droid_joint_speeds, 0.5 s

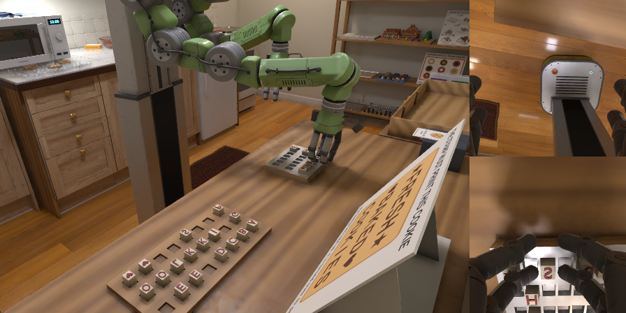R joints -9 23 44 28 139 123 -114, 594 -105 38, -8 1 -100, -16 -99 0, 19, tips 18 -18 146, 18 18 146, -18 18 146, -18 -18 146. L joints -4 -60 91 85 113 156 -153, 343 182 127, 0 0 -100, 0 -100 0, 126, tips 18 74 147, 18 -74 147, -18 -74 147, -18 74 147. Torso joints 763. Base. Camera 773 -978 486, -42 78 -46, 89 46 -2

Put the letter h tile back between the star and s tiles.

[0.00, -0.10, 0.17, 0.05, -0.08, 0.13, -0.01, 0.80, 0.000, -0.005, 0.000, 0.000, 0.006, 0.000, 0.000, 0.004, 0.000, 0.000, -0.005, 0.000, 0.00, 0.00, 0.00, 0.00, 0.00, 0.00, 0.00, 0.00, 0.000, 0.000, 0.000, 0.000, 0.000, 0.000, 0.000, 0.000, 0.000, 0.000, 0.000, 0.000, 0.000, 0.000, 0.000, 0.000]
